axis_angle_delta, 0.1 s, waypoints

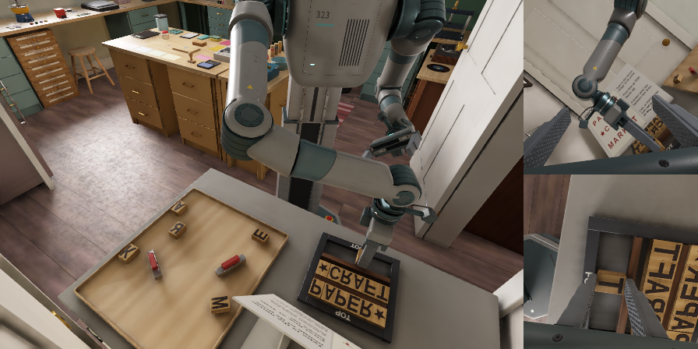R 555 68 883, 0 -1 -100, 90 -43 0, 44. L 360 129 1059, 83 -54 15, -32 -67 -67, 128. Base. Camera 968 -223 1530, -75 1 -66, 0 100 2

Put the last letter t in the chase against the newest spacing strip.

right position: 0.4 -0.1 -0.5; rotation: 0.67 -0.18 0.72 0.5; gripper: 3.4
left position: 0.0 0.0 0.0; rotation: 0.94 0.06 -0.33 0.1
base: 0.0 0.0 0.1
